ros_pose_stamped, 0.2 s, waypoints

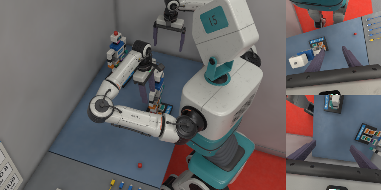R 475 -223 290, 0 1 -100, 93 37 0, 128. L 316 118 306, -13 -4 -99, -26 97 -1, 66. Base. Camera -293 857 1389, 43 -50 -75, -75 -66 1
right_pose: {position: {x: 0.4753, y: -0.2227, z: 0.2903}, orientation: {x: -0.559, y: -0.829, z: -0.002, w: 0.003}}
right_gripper: {position: 0.1280}
left_pose: {position: {x: 0.3165, y: 0.1183, z: 0.3063}, orientation: {x: 0.130, y: -0.989, z: 0.013, w: 0.069}}
left_gripper: {position: 0.0662}
base: {forward: 0.0000, left: 0.0000, turn_left: 0.000}

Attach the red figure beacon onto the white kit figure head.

right_pose: {position: {x: 0.4754, y: -0.2230, z: 0.2904}, orientation: {x: -0.559, y: -0.829, z: -0.002, w: 0.003}}
left_pose: {position: {x: 0.3015, y: 0.1542, z: 0.2721}, orientation: {x: 0.109, y: -0.989, z: 0.011, w: 0.095}}
base: {forward: 0.0000, left: 0.0001, turn_left: 0.000}
